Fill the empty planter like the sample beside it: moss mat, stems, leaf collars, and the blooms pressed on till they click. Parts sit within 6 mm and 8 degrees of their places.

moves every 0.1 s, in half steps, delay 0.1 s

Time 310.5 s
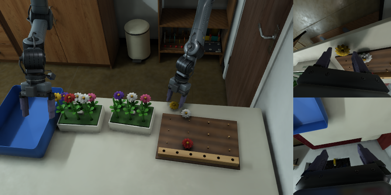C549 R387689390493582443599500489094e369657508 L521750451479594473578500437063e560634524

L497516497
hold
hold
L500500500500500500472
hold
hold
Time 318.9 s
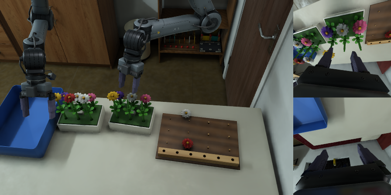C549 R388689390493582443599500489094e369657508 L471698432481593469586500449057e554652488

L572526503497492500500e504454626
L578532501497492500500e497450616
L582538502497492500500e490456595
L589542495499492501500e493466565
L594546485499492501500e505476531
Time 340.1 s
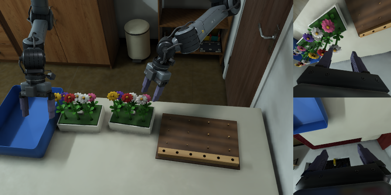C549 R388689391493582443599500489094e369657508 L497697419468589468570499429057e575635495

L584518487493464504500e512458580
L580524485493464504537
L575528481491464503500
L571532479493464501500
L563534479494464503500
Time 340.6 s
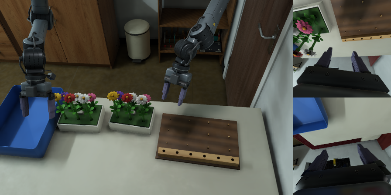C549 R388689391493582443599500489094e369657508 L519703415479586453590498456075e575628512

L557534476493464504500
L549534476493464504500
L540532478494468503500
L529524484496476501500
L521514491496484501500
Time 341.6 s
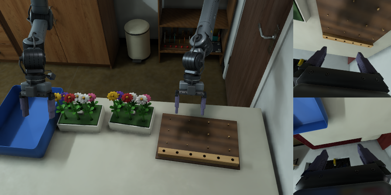C549 R388689390493582443599500489094e369657508 L533713408494582443599500488094e565634519

hold
hold
hold
hold
hold
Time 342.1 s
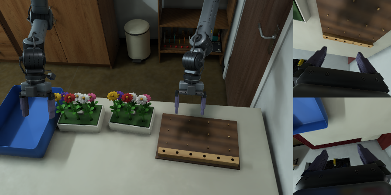C549 R387689390493582443599500489094e369657508 L533713408493582443599500488094e565634519

done
